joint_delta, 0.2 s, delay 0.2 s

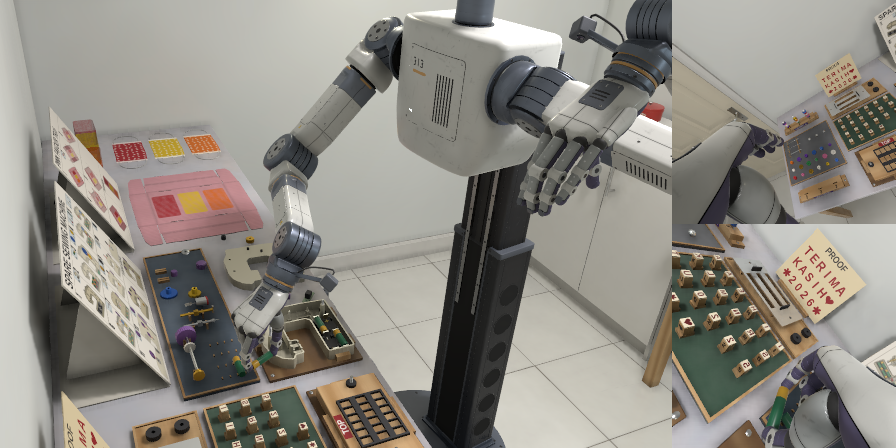R joints 43 8 -75 79 13 -64 58, 545 79 67, 1 0 -100, 96 28 1, 29, tips 15 17 125, 15 77 125, 6 44 63, -10 41 57, -21 41 51. L joints -49 74 100 122 96 -102 17, 320 473 535, 0 0 -100, -100 0 0, 96, tips 15 12 123, 21 -106 124, 4 -106 125, -13 -107 122, -28 -104 102. Torso joints 836. Base. Camera 939 921 859, -48 -74 -48, -85 53 4

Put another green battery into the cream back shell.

R525619421667649604281485t501512499i501489498m500501499r500502499l500501500 L500500501500500499500500 B500500500
